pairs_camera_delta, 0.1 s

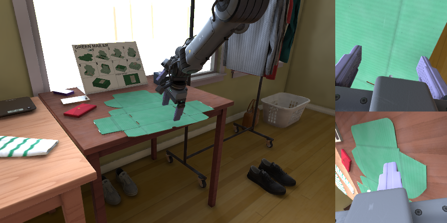R -51 -189 1349, -66 75 3, 61 51 60, 0. L 15 -6 977, -18 75 63, 46 63 -63, 94. Base. Camera 429, 1 -92 -39

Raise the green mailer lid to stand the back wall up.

R: position x=-20 y=-6 z=+18 rotation rx=-3.0 ry=-1.9 rz=+4.3 grip=+1 | L: position x=+3 y=+14 z=+6 rotation rx=+0.1 ry=+0.0 rz=+0.1 | base forward=+0 left=+0 turn_left=+0.0
